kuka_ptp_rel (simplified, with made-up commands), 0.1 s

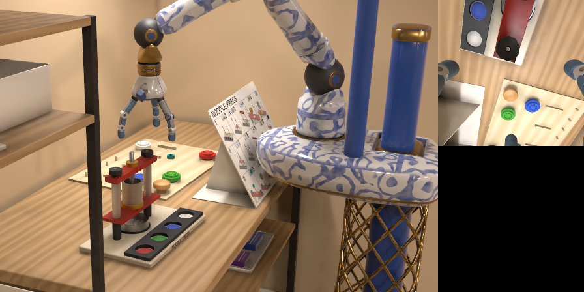R joints -48 33 -10 88 6 60 54, 444 329 235, 0 -1 -100, 95 -30 0, 134, tips 0 -74 147, 65 38 147, -65 38 147. Torso joints 594. Base. Camera -263 1782 725, 32 -90 -31, -94 -34 3

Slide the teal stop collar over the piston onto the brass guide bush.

PTP_REL {A1 1.48, A2 -0.97, A3 0.37, A4 1.97, A5 -0.01, A6 -1.48, A7 -3.17}
GRIP(116.2)
SET_thumb({thumb_x 0.0, thumb_y 2.7, thumb_z 0.4})
SET_index({index_x -3.9, index_y -2.2, index_z 0.2})
SET_middle({middle_x 3.6, middle_y -2.1, middle_z 0.2})
